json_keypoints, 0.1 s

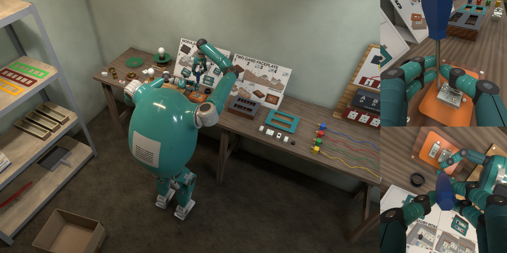R 505 63 1037, 0 8 -100, -57 82 7, 11, tips 0 -14 145, 12 17 146, -12 10 146. L 490 66 914, 38 -86 -33, -92 -40 -2, 1, tips 0 3 143, 12 -15 147, -12 -16 147. Base. Camera -874 -666 2171, 59 34 -73, 50 -87 0
{"right": {"points": [505.1, 52.9, 1156.7, 513.8, 49.9, 1036.1, 495.9, 75.2, 1038.2], "thumb": [0.0, -14.5, 144.5], "index": [11.5, 17.1, 146.0], "middle": [-11.5, 10.3, 146.1]}, "left": {"points": [444.1, 169.7, 953.8, 479.6, 61.7, 914.0, 499.4, 70.2, 914.4], "thumb": [0.0, 3.1, 143.0], "index": [11.5, -14.5, 147.3], "middle": [-11.5, -16.4, 147.3]}, "base": [0.0, 0.0, 0.000]}

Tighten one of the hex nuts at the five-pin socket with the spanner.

{"right": {"points": [505.6, 53.2, 1155.8, 511.4, 54.6, 1035.5, 500.0, 71.0, 1036.9], "thumb": [0.0, 1.9, 136.7], "index": [11.5, -2.9, 137.1], "middle": [-11.5, 1.6, 142.3]}, "left": {"points": [441.4, 169.1, 953.7, 477.0, 61.1, 913.9, 495.4, 68.9, 914.2], "thumb": [0.0, 2.4, 142.6], "index": [11.5, -7.3, 144.4], "middle": [-11.5, -7.2, 144.4]}, "base": [-0.1, -0.2, 0.000]}
